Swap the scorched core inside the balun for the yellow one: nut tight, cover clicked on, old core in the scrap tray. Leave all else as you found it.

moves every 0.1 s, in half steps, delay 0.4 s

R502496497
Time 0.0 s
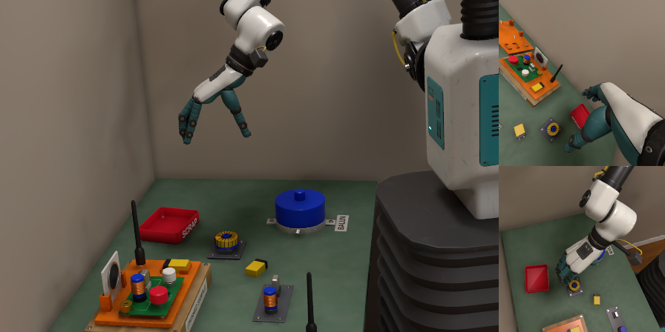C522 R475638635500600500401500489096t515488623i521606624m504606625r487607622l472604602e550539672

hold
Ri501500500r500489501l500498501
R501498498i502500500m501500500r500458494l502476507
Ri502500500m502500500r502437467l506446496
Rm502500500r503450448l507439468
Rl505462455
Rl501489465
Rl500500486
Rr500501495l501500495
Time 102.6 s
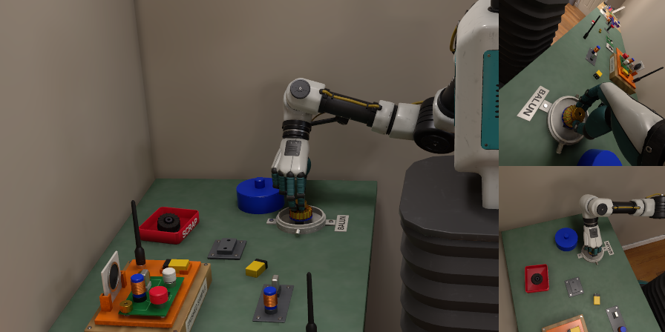C522 R515692669499600500478500402024t515527624i524566626m506565625r490540566l479539559e590650662

R501496498500504500500t503523492i498486496m499487495r500500497l501500497
R501496498502528501500t503523492r500500497
R501496498502558501500r500500497l501501498
R503498499502588501500r500500497l500500498
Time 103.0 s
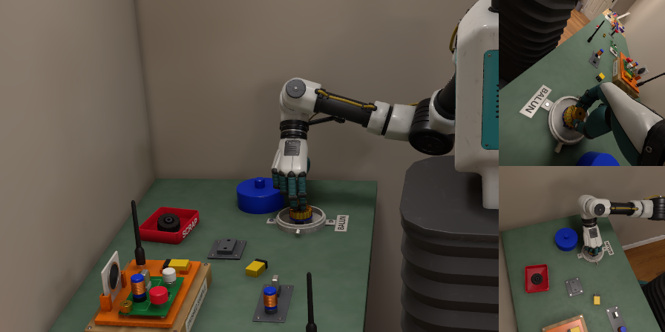C522 R516692669500600500482500402020t515529624i524565625m506564625r490540564l479539558e588650662

R503498499500604500500
R503498499500608500500r500501498l500500498
R501498498500606500500
R502498497502602501500
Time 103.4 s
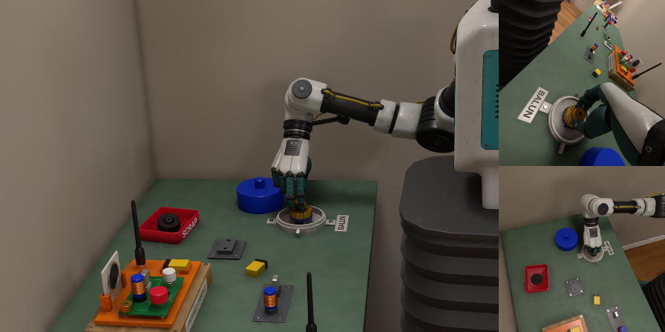C522 R516692669500600500465500406019t515530624i524564626m505563625r490540560l479540555e594649664

R502498497502602501500t502523492r499501498l500501499
R500498496502604501500
R500498496500608500500
R499498497500610500500r500502499l500501499
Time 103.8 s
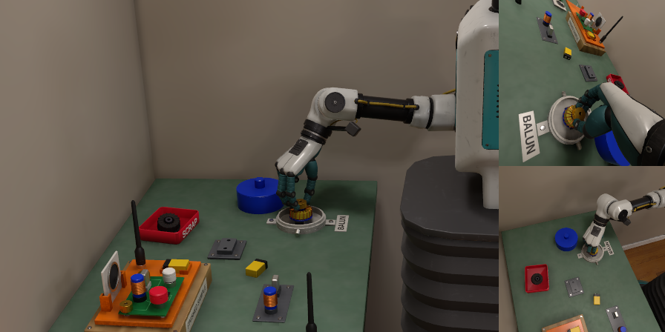C522 R516692669501600500414501449019t515530624i524564626m505563625r491541558l479540553e613645667

R499498497501612498500
R499498497503614499500
R499498497501618498500
R500498496501620498500
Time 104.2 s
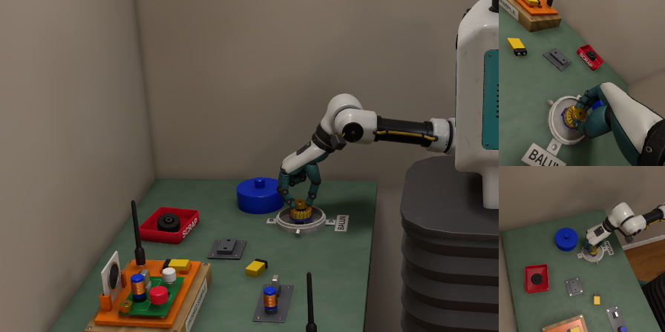C522 R516692669500600500401500515019t515530624i524564626m505563625r490541556l478541552e618656653

R499498497499618497500
R498498496502612497500
R498496496502596497500
R499496494501576498500t501516495i499492497m500493497
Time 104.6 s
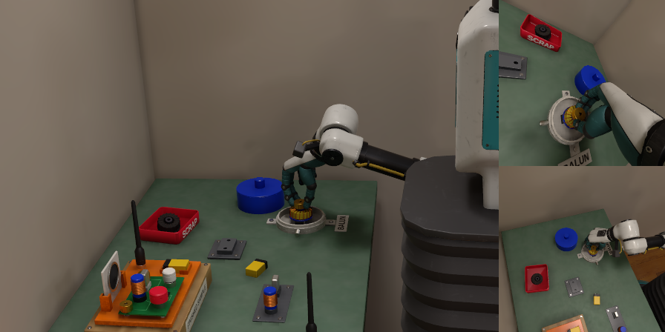C522 R516692669499600499438500579019t515529624i524564626m505563625r490543556l478542551e604669626

R500496496500550500500t501504499i500498499m500498499
R499496497498520499500t501498500i500502500m500501500
R499496497499480497500t501496500i500504500m500503500
R502498497499442497500t501494500i499507500m500506500r500499501l500500501
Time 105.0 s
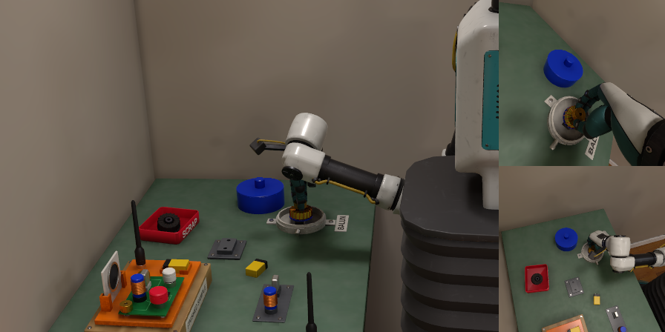C522 R516692669500600500506500600019t514529624i524564626m505563625r490543556l478542551e585669614

R504498498500412500500t501494500m501507499r500498504l500499504
R503496499499394502500t500497500i500503500m501505500l500499503
R503496499501384503500m501502500r500499506l501498505
R501496498502382501500r500499505l500499503
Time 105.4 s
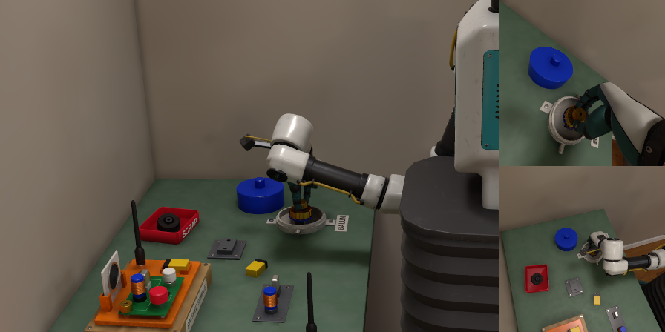C522 R516692669500600500523500597024t514527624i524566625m505566626r490543556l478542551e580668614

R501498498502384501500m500499500r500500504l500500503
R498496499500382500500r500500502l500500502
R501498498497384501500r500500502
R499496497497388501500l501500501
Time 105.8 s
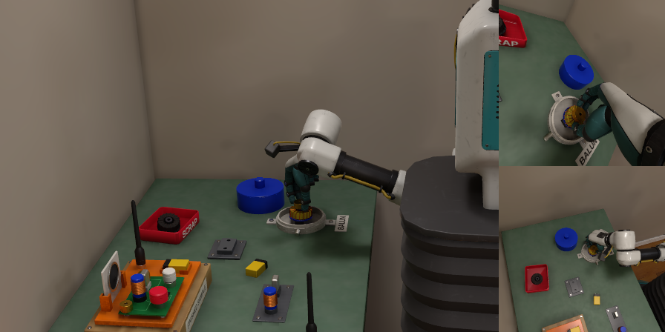C522 R516692669500600500458501591035t515522624i524571625m506572625r490541560l478540555e597670619

R499496497497394501500l501500501
R498496499499398502500r500500501
R497498501497400501500
R497496501498400499500l500499501
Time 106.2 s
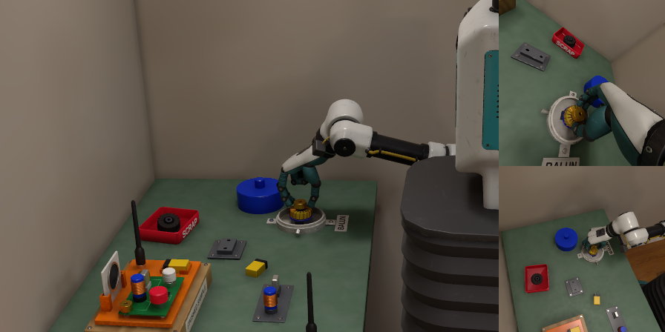C522 R516692669501600501406500535035t515522624i524571625m506571625r490541565l478540558e615661644

R497496501498396499500
R497496501500392500500
R497496498497396501500
R498494496497408501500
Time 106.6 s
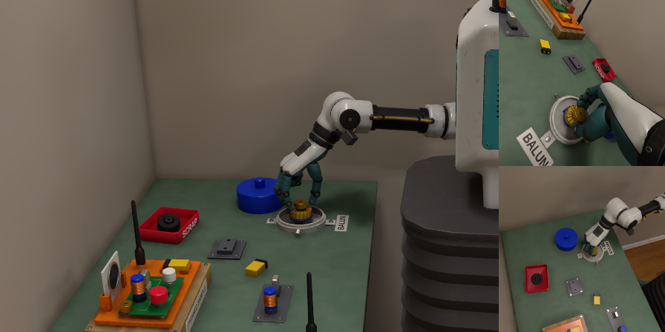C522 R516692669500600501406500467034t515522624i524571625m506571625r490540566l479540559e617646665

R499496497498430499500t500510500i500489500m500490500
R501496498500456500500t501503500i500498500m500499500
R501496498501480498500t501510498i499494498m500495498r500500498l500501498
R501496498501498498500t500499500i499498499m500497500r500499500l501500500
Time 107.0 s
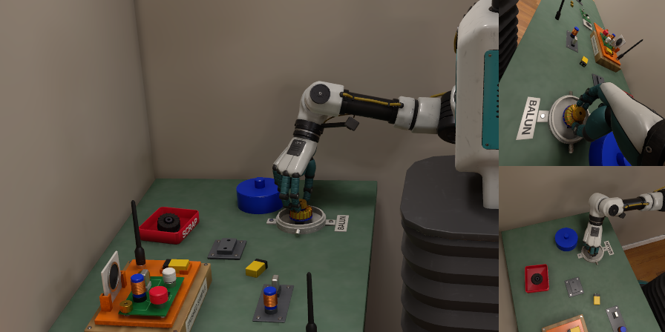C522 R516692670500600501449500414034t515522624i524571625m506571625r490540566l479539560e600648666

R501498498501516498500t501508499i499493499m500494499r500500499l501500499
R501498498500542500500t501516496i499489498m500492498r500500497l500500498
R503498499500570500500t502521493i499488497m500491496l501500497
R503498499500594500500t502522492i498487496m499490496r500500497
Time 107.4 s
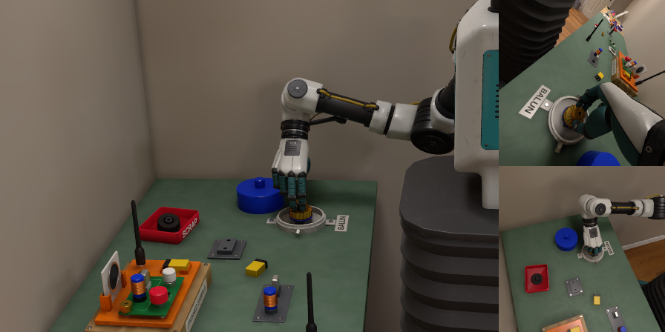C522 R516692669500600500481500402024t515528624i524567625m506567625r490540566l478539559e589650662

R504498498502606501500t503523492r500500497l501501498
R502496497502608501500l500500498
R502496497502604501500t504521493i498487496r500500497l500500498
R500498496500600500500r500500497l500500498
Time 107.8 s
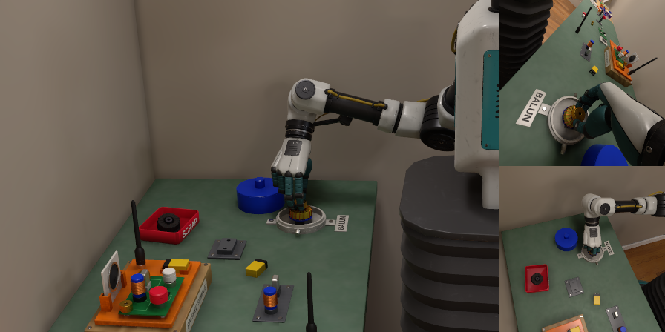C522 R516692669500600500458500409020t515529624i524564625m507564625r490540563l479539557e596648665

R500498496500602500500
R500498496502604501500t504522492m500489495r500501498l500501498
R500498496502608501500
R500498496502612501500
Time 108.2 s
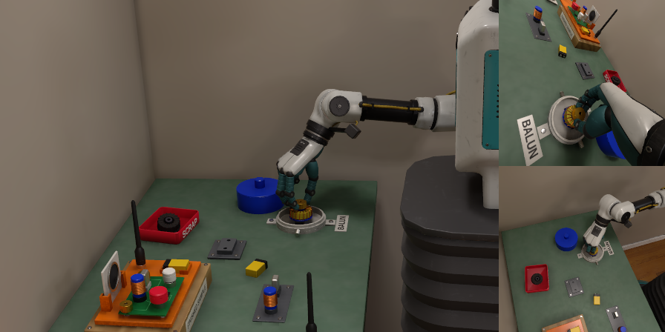C522 R516692669501600500410501457019t514530624i524565625m505564625r490540560l479539554e615645667

R499498497501616498500r499501499l500501499
R498498496501618498500
R498498496501618498500
R498496496501616498500m500490496r500502499
